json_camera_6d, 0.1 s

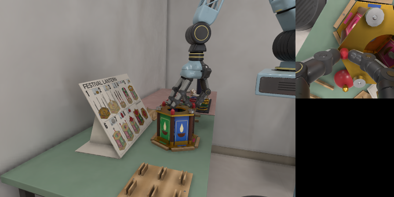R 194 17 813, -1 98 22, -98 4 -22, 10, tips 0 -19 175, 30 103 173, 0 15 177, -30 95 176. Camera 357, 0 -98 -21
{"arm": {"position": [0.194, 0.017, 0.813], "rotation": [0.222, 0.212, -0.952, -0.975, 0.041, -0.218], "gripper": 0.010, "thumb": [0.000, -0.019, 0.175], "index": [0.030, 0.103, 0.173], "middle": [0.000, 0.015, 0.177], "ring": [-0.030, 0.095, 0.176]}}

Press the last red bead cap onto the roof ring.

{"arm": {"position": [0.194, 0.019, 0.814], "rotation": [0.222, 0.212, -0.952, -0.975, 0.041, -0.218], "gripper": 0.000, "thumb": [0.000, -0.008, 0.171], "index": [0.030, 0.109, 0.170], "middle": [0.000, -0.001, 0.171], "ring": [-0.030, 0.095, 0.176]}}
